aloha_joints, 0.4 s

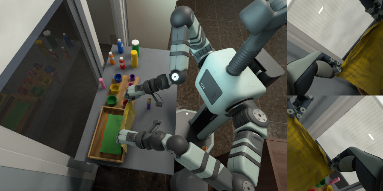R joints 146 0 54 115 70 10 32, 519 -67 276, 33 -9 -94, 90 -25 35, 0, tips 10 34 105, 18 40 105, 3 42 106, -11 39 103. L joints 104 45 93 102 50 14 -64, 596 103 273, 29 -18 -94, -82 46 -34, 0, tips 16 -35 104, 23 -43 106, 4 -39 104, -10 -38 102. Torso joints 727. Base. Camera 576 306 971, -16 -47 -87, -95 30 1
[1.820, 0.782, 1.626, 1.776, 0.875, 0.238, -1.117, 0.00, 0.016, -0.035, 0.104, 0.023, -0.043, 0.106, 0.004, -0.039, 0.104, -0.010, -0.038, 0.102, 2.544, 0.009, 0.947, 2.010, 1.214, 0.177, 0.556, 0.00, 0.010, 0.034, 0.105, 0.018, 0.040, 0.105, 0.003, 0.042, 0.106, -0.011, 0.039, 0.103, 0.727, 0.000, 0.000, 0.000]

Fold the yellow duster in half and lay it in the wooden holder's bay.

[1.811, 0.742, 1.609, 1.703, 0.840, 0.238, -1.152, 0.00, 0.015, -0.053, 0.096, 0.017, -0.030, 0.100, 0.004, -0.034, 0.102, -0.010, -0.039, 0.102, 2.515, 0.018, 0.913, 1.951, 1.182, 0.195, 0.494, 0.00, 0.015, 0.058, 0.095, 0.016, 0.029, 0.100, 0.004, 0.034, 0.102, -0.011, 0.039, 0.103, 0.727, 0.000, 0.000, 0.000]
